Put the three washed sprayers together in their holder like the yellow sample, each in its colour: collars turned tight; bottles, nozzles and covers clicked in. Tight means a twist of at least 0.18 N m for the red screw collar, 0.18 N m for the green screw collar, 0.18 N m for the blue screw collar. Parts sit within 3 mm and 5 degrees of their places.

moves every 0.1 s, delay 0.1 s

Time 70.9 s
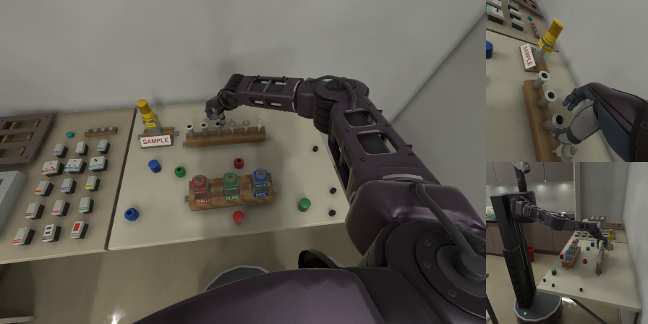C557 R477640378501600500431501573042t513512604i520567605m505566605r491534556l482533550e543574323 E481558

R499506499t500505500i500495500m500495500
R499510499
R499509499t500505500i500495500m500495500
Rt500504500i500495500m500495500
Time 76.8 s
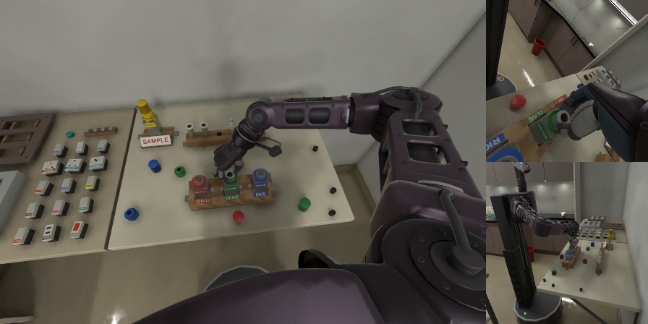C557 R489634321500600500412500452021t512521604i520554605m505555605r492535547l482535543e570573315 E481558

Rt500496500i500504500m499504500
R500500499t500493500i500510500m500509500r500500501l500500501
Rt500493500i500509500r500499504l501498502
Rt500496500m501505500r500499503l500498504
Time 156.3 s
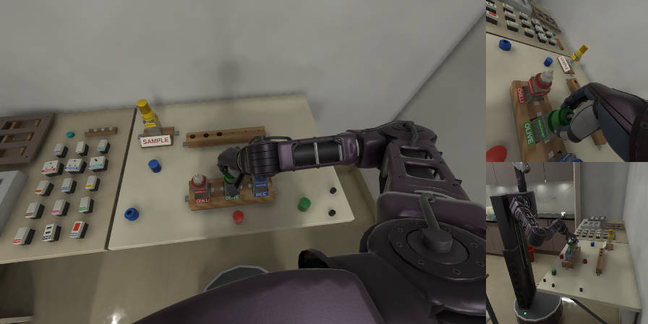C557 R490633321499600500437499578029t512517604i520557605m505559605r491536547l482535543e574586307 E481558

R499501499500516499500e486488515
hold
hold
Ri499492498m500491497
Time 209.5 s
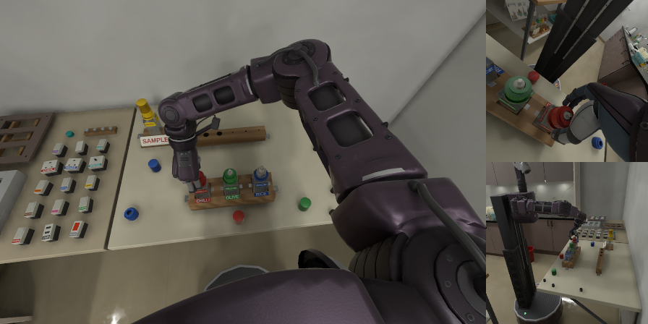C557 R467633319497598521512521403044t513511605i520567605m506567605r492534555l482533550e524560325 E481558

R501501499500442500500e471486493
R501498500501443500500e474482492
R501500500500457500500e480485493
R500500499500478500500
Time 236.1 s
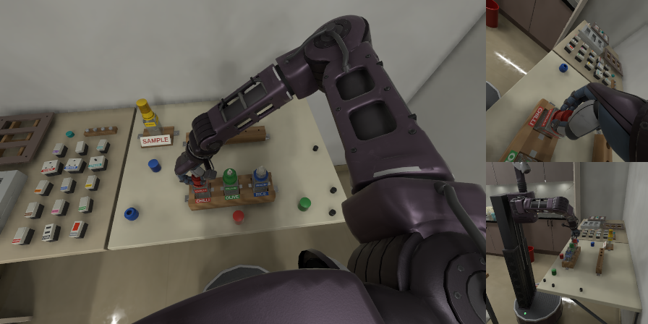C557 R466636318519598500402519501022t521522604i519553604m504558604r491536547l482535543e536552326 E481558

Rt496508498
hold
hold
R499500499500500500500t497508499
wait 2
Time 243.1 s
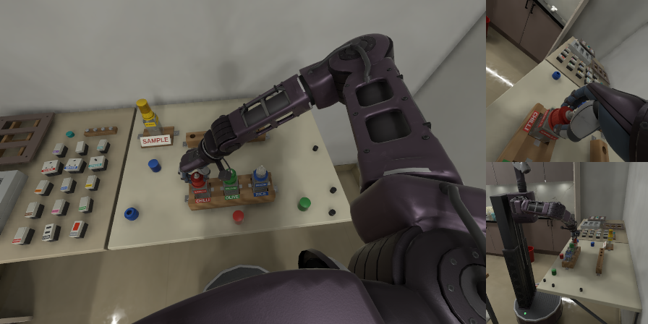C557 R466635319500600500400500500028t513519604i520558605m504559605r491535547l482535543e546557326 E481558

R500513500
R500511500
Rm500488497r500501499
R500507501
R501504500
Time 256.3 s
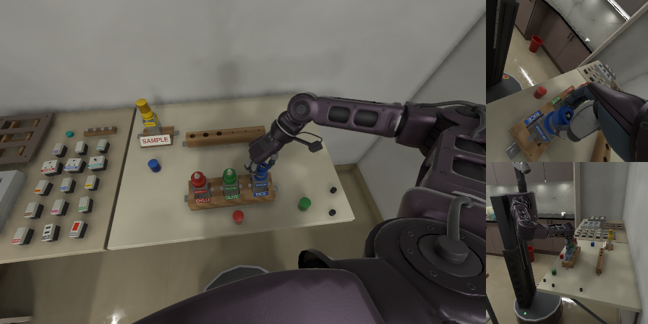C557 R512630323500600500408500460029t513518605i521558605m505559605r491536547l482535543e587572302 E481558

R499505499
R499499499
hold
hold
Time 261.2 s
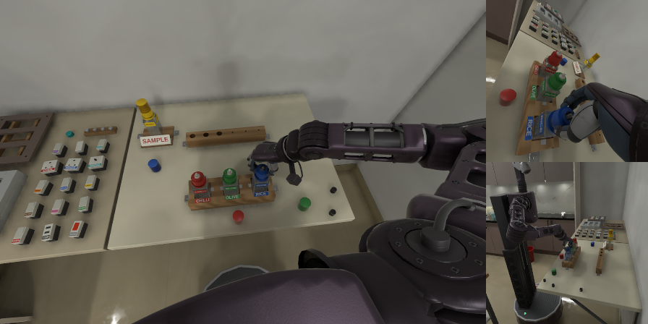C557 R512633323500600499415500552029t512518604i521558605m505559605r491536547l482535543e595572294 E481558

R499501500501539500500
R500500500501526500500t504518496i498490498
hold
hold
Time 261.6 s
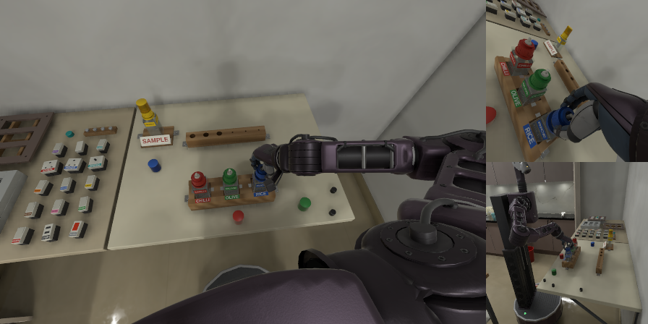C557 R512633323499600500445499583029t513518604i521558605m505559605r491536547l482535543e592578294 E481558

hold
R499501499t501509499i499495499m500495499
R499501499499496499500t499500500i500499500m500499500
R499501499497477497500t500498500i500502500m500502500
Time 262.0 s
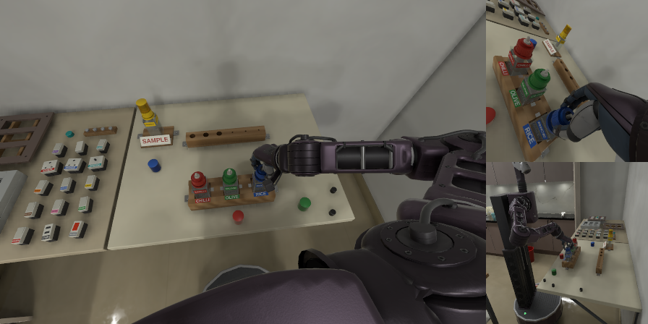C557 R512633323499600500445499583030t513517605i520558606m505559605r491536547l482535543e592579294 E481558

R499501500496457495500t500497500i500505500m500505500
R498499501496446494500t500494500i500509500m500508500r500500501l500500501
R497498502497444494500m500508500r501497503l501498503
R497497501498444494500t499498500i500504500m500503501r500498505l500499503
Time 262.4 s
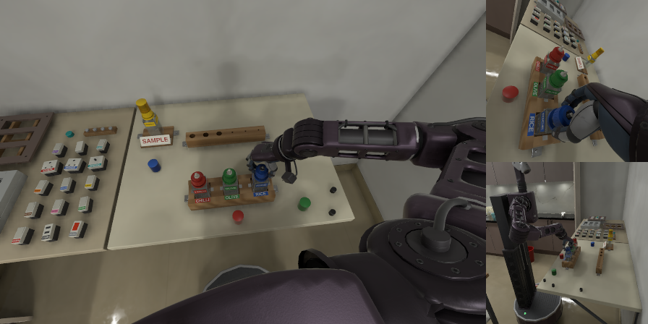C557 R512633323509600497405510531043t513511605i520566606m505567605r491535548l482535544e591572298 E481558

R497498500500443493500r500499503l501498504e480496522
R497498498501442493500m500499500r500500502l500499504
R498498498502442493500r500500502
R499499497502441496500l500500502
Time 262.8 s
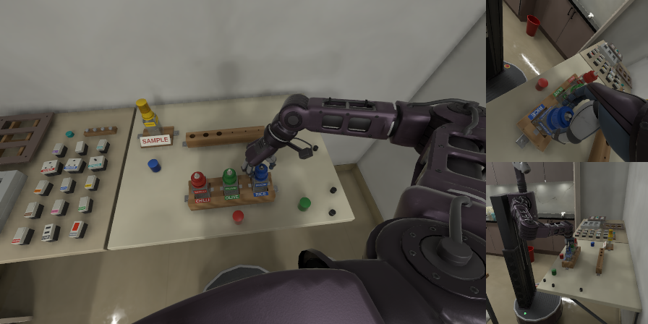C557 R511632323516598507408518464044t513511605i520567606m505567606r492534552l482533548e585572304 E481558

R500500498501442498500r500500502e473491522
R500500498501442500500r500500502l501500501e472477524
R501499499501442500500e471467524
R501499498500442500500r500500502e467467522
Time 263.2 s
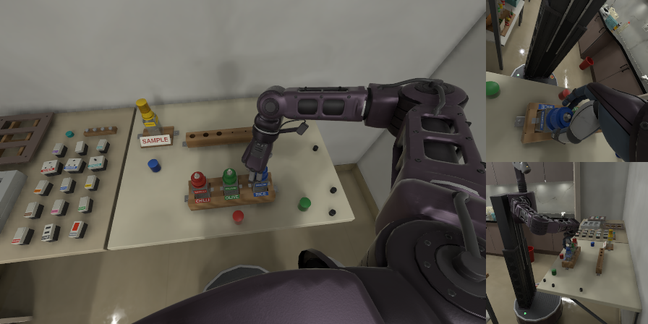C557 R511632323507598519463521409044t513511605i520567606m505567605r492534554l482533549e574568313 E481558

R501499499500442500500e464463520
R501500500500442500500
R501500500500443500500
R501500499500443500500
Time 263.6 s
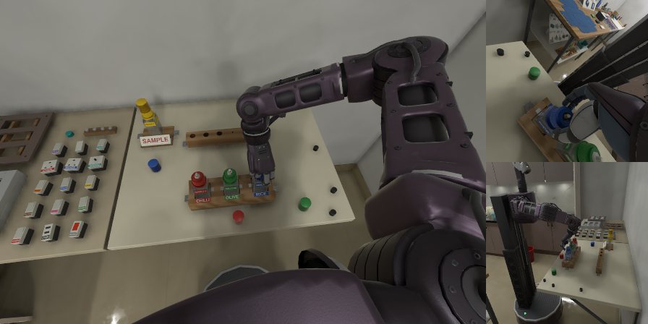C557 R512632324491598519539521410044t513511605i520567606m505567605r492534556l482533550e562556321 E481558

R501500500501442500500e461456508
R501499500501442500500
R501498501501445499500
R500500499499463499500e494494500
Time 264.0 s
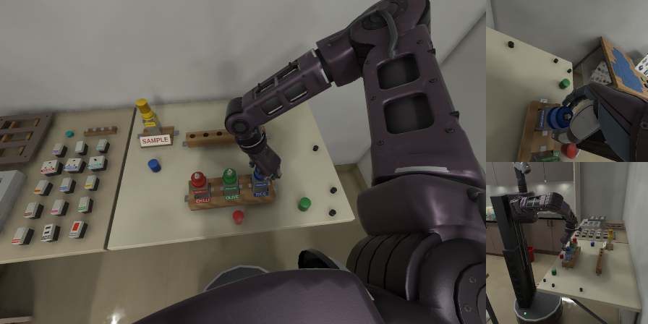C557 R512632324480598506594521475044t513511605i520567606m505567605r492534556l482533550e550544324 E481558

R500500500500484500500
R499500499500497500500
R499499499
hold
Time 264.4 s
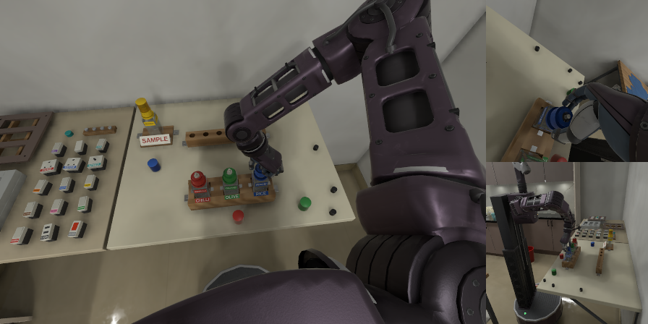C557 R512631324479598502597521489044t513511605i520567606m505567605r492534556l482533550e548542324 E481558

hold
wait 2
R500501498
hold
hold
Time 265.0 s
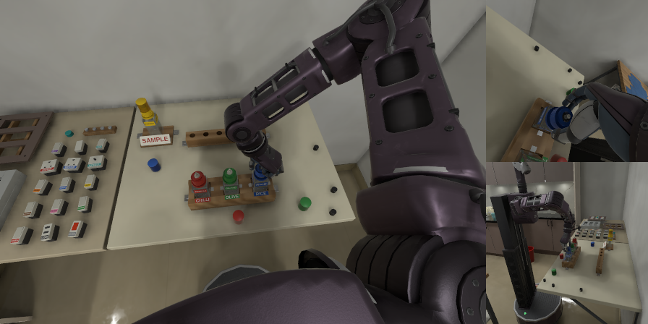C557 R512632323479598502597521489044t513511605i520567606m505567605r492534556l482533550e548542324 E481558

hold
R498499499t500505500i499494500m500495500
R498498500500501500500
R498498500t500505500i500494500m500495500
R499499500500502500500t500505500i500494500m500495500
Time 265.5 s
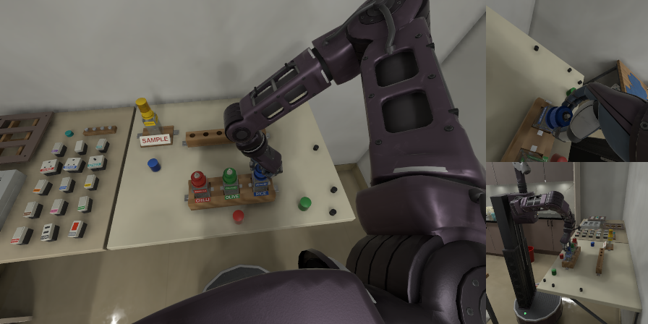C557 R512631324479598502597521488035t513515605i520562606m505563605r492534556l482533550e548542324 E481558

R499499499500504500500t500500499i500498500m500495500
R499499498500510500500m500495500
R498500498500528500500t500504499i500496499m500499500
R498500498500548500500t501510499i500494499m500499499r500500499l500500499e507507500
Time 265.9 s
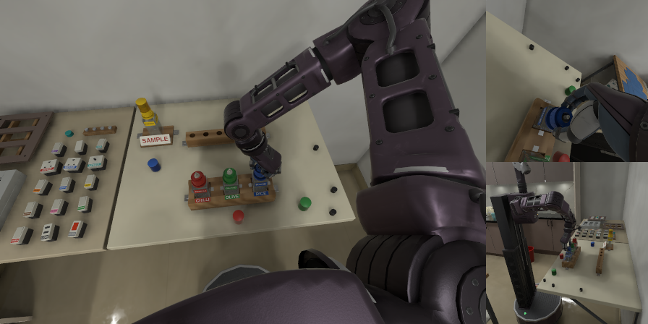C557 R512631324480598504595521478033t512514604i520561606m505559606r492534556l482533550e548542324 E481558

R498500498500559500500t501513499i499493499m500498499r500500497l500500498
R498500498500561500500m500496499l501500498
R498500498500562500500t503510498l501500498e522505495
R497500499500562500500t503510498i499492498m500495498r500500498l501500498
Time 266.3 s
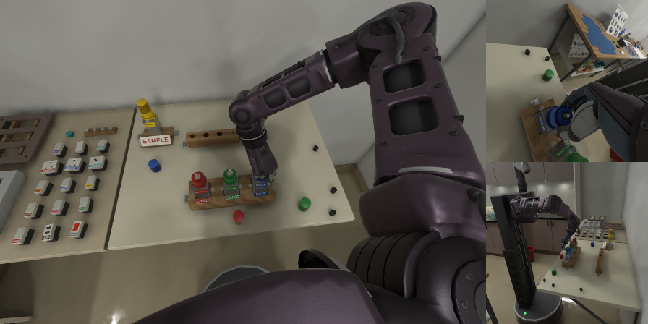C557 R512632323489598517550521416030t511517605i520561606m505560605r492534553l482533548e553547323 E481558

R497500499500562500500t504512498i499491498r500500498e534515490
R497500500500562500500t503513497i499490498m500494498r500500498l500500498
R499499500500563500500t503512498i499492498m500496499r500500498l500500498
R498499500500562500500t503514497i498491498m500495498r500500498e532508485
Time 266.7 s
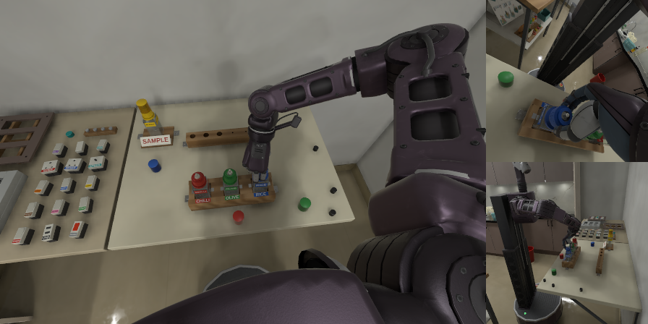C557 R511633324506598520469521407030t512517604i521560606m506559605r492533551l483533546e564551320 E481558

R498500500500561500500r500500498l500501498
R499500500500562500500r500501498e529506483
R499499500500561500500e527506483
R499499500500560500500l500501499
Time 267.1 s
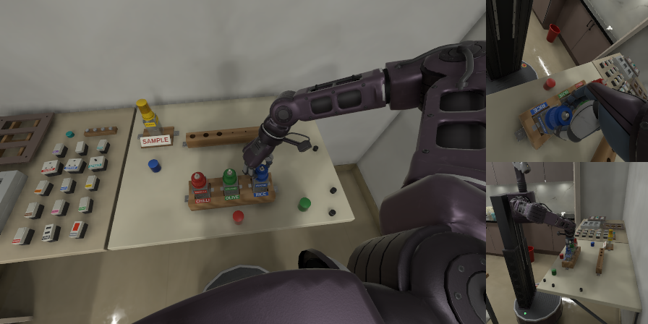C557 R511632324520598506406521472030t512517604i520560606m506559605r492534548l482534544e579553312 E481558

R500499501500559500500
R500500501500557500500
R500500501500559500500m499495499r500501499l500501500e511524489
R500500501500561500500
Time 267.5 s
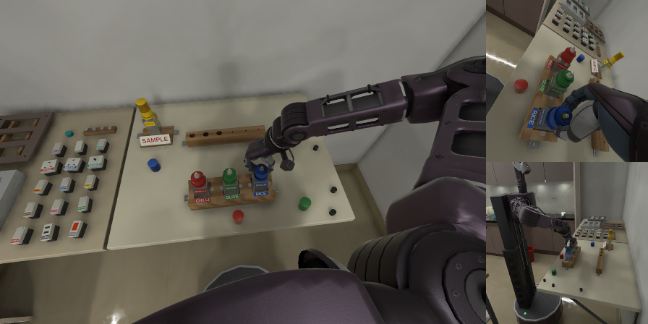C557 R511632324519598492410521539030t512517604i520560606m506559605r492534548l482534543e583555309 E481558

R501500501500563500500
R501500500500562500500e485513509
R500500500500562499500e476502518
R500500499500563499500e463484527
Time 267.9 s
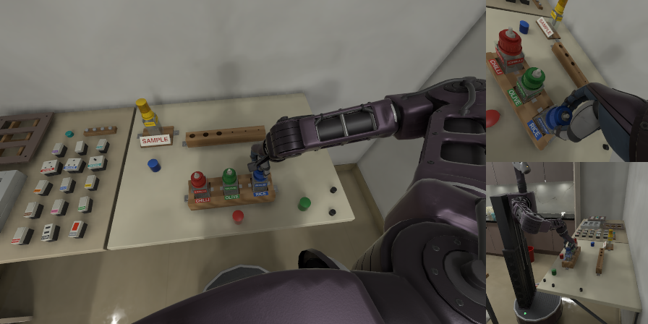C557 R511632324506598480470521593030t512517604i520560606m505559605r492535547l482535543e582564308 E481558

R500500498500563499500e450466532
R501500498500562499500
R502499499500545498500e456465518
R502499500500523498500
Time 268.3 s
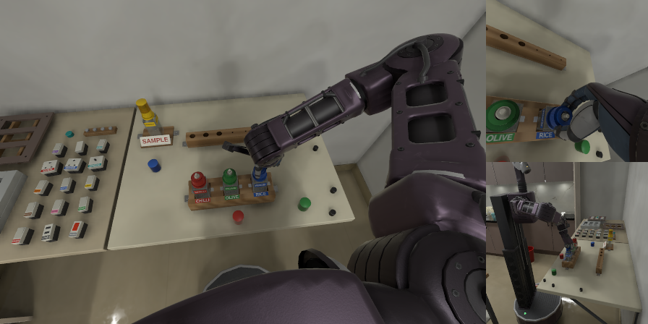C557 R511633324488598482549521584030t512517604i520560606m505559605r492535547l482535543e566554319 E481558

hold
Rt502511498i499492498m500496499r499501499
Rt502510498m500497499
hold
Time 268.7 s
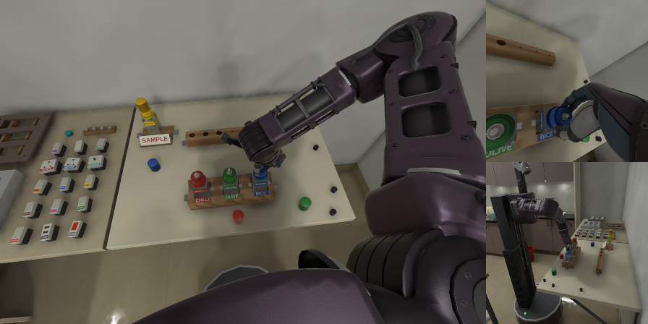C557 R512632324487598484559521578030t512517604i520560606m505559605r492536547l482535543e560548321 E481558

Rt501505499i500496499m500498499
R499499498500499500500t500501500i500499500m500499500e498496500
R499499499500489500500t500498500i500502500m500502500r501500500e500492499
R498499500500468500500t500496500i500504500m500504500
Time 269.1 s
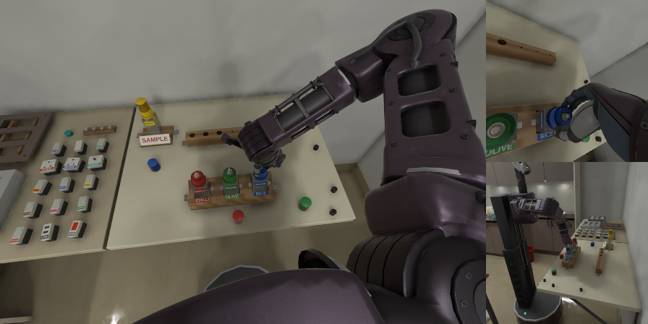C557 R512631324488598483557521579032t512516605i520561606m505559605r491536547l482535543e559548321 E481558

R497500500500451500500t500494500i500507500m500508500r500500501l500500501
R497500499500443500500t500495500r500499503l500498502e535505486
R497499498500442500500t500498500i500503500r500497504l501498505e543516481
R498499498500442500500r500498505l500499503e545522477
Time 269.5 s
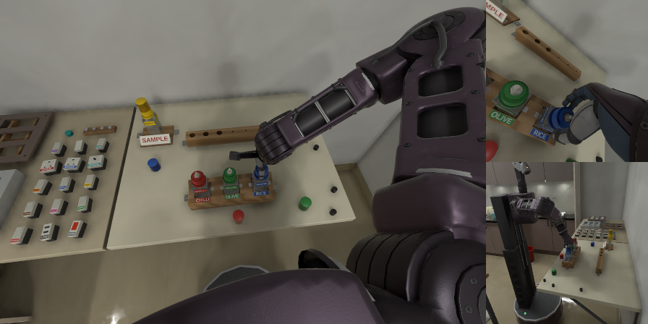C557 R511632324501598479497521598044t512510605i520568606m505567605r492535549l482534544e567546319 E481558

R498499499500443500500t500501500m501500500r500500504e538519478
R498500499500443501500r500500503l500500501e530516481
R498499499500443501500
R498500498501444501500r500500502l501499503
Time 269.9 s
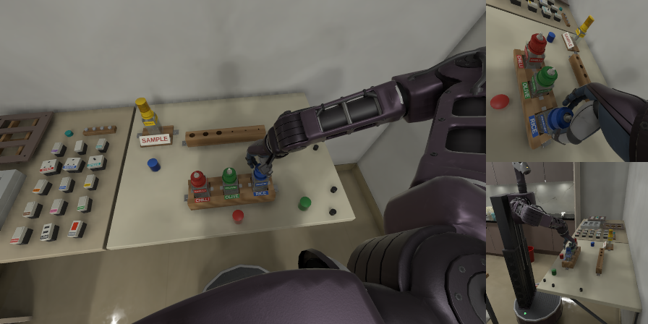C557 R511631324516598485428522566044t512511605i520568606m505567605r492534553l482534547e581553311 E481558

R498499499501447501500
R499499499501448500500e493492505
R499499499500449500500e495509504
R500500497500447500500
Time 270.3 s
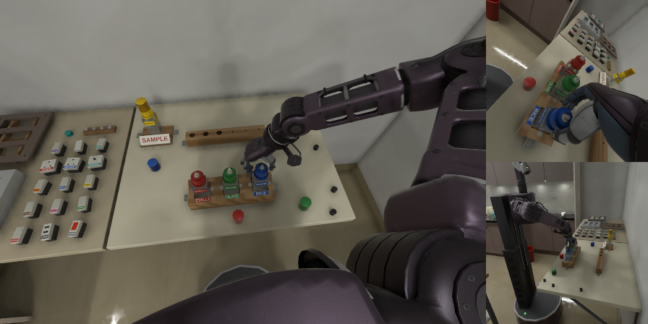C557 R511631324521598500402521500044t512511605i520568606m506567605r492534555l482533550e580550311 E481558

R500500497500443500500
R500499497500442500500
R500500497500442500500
R500500498500442500500e475501514
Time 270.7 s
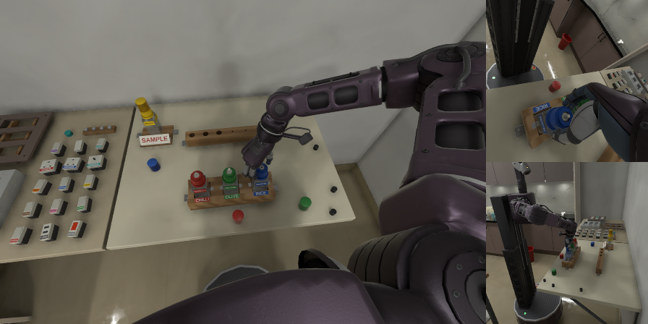C557 R511631324513598516437521425044t512511605i520568606m506567605r492534555l482533550e573555315 E481558

R501500498500441500500e473497514
R501499499500441500500e471494513
R501500499500442500500
R501500499501442500500
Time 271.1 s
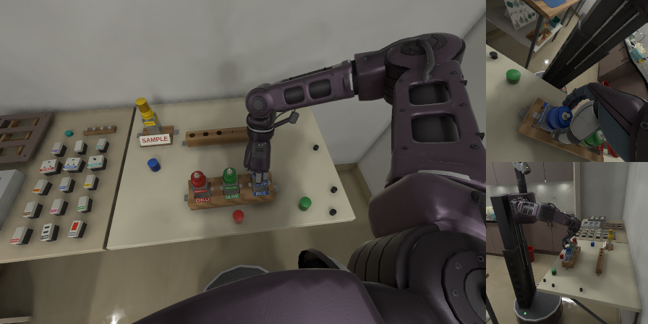C557 R511631324499598520501520402044t512511605i520568606m506567605r492534555l482533550e565554320 E481558

R501500499501442500500
R501499500500442500500
R500500501500443500500e462462507
R500500501500443500500
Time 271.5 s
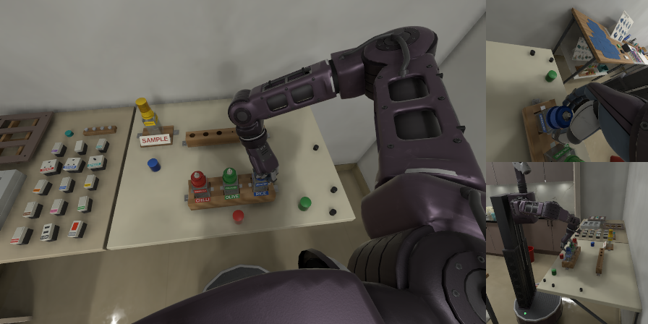C557 R511632323483598512578521441044t512511605i520568606m506567605r492534555l482533550e553549323 E481558

R500498501501445499500e478472501
R500499499500462500500
R501499499500483500500
hold
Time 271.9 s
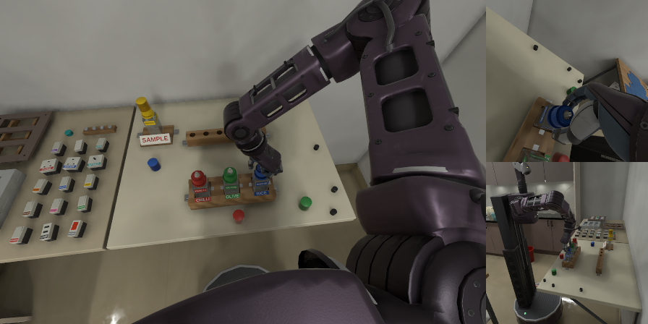C557 R512631324479598502597521488044t512511605i520568606m506567605r492534555l482533550e548541324 E481558

hold
R498500499
Rt500505500i500495500m500495500
R499500499500501500500
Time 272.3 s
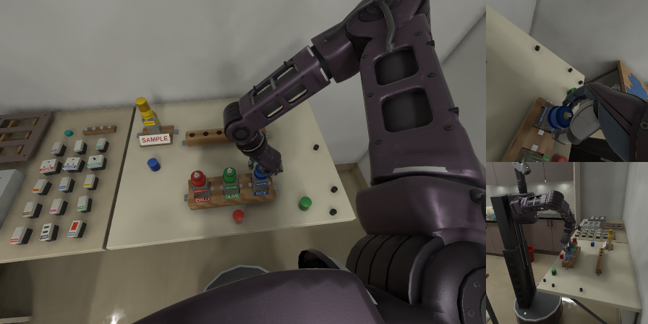C557 R512631324479598502597521489042t512512605i520567606m506566605r492534555l482533550e547541324 E481558

Rt500505500i500495500m500495500
R500500500500502500500t500504500i500494500m500495500
R499500500500503500500t500504500i500494500m500495500
R499500499500505500500t500501500i500498500m500499500
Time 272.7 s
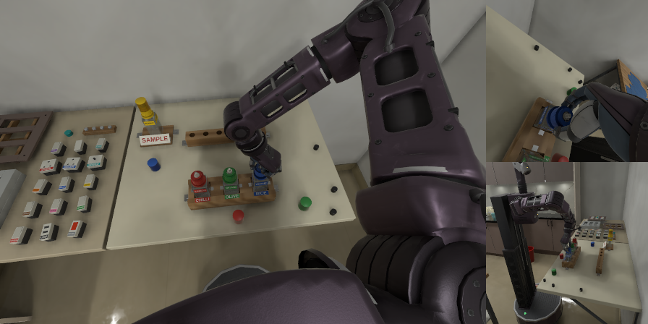C557 R512631324479598502597521487033t512516605i520561606m506561605r492534555l482533550e547541324 E481558

R499500498500516500500t501507499i499497499m500499499l500500499
R499500497500537500500t502513497i499495498m499497498r500500497l500500498
R498500498500554500500t502515497i499494498m499494498e511506499
R498500498500560500500l501500498
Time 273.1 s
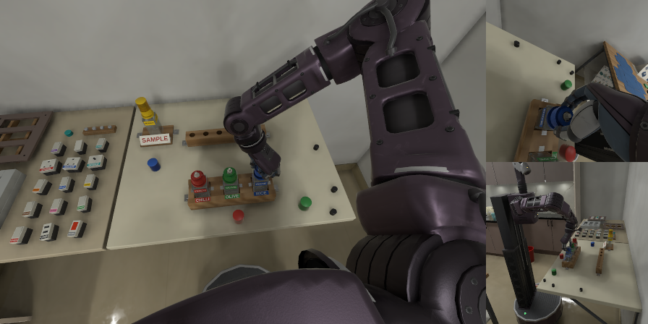C557 R512631324482598511581521446031t512518604i520561605m505561605r492534553l482533548e550544324 E481558

R497500498500561500500i499491498m500493498r500500498l501500498
R497500498500562500500r500500498e523505495
R498499499500561500500r500500498l500500498e528512493
R497499499500561500500e537519489
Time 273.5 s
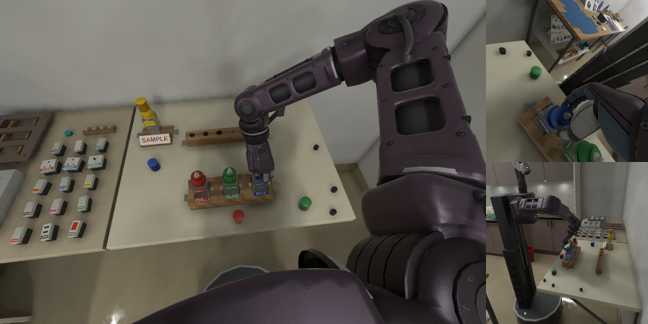C557 R511632324495598520522521405030t512518604i520561605m505560605r492534551l483533546e555546323 E481558

R498500500500562500500i499492499r500500498l500500498
R498500500500562500500
R498499500500561500500e532505484
R498499500500562500500r499501498l500501499
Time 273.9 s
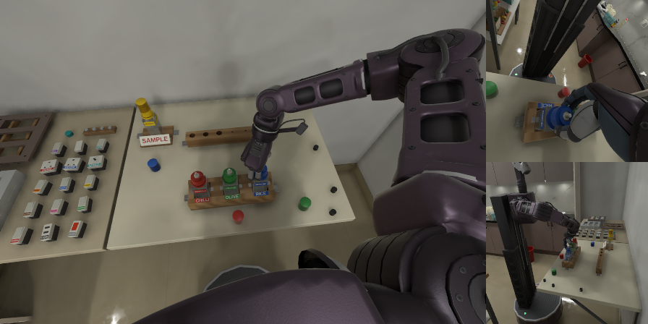C557 R511632324512598517443521421030t512518604i520561605m505560605r492534549l482533544e569552318 E481558

R499499501500561500500e527505484
R499500501500559500500e524507485
R499500500500557500500
R499500500500557500500
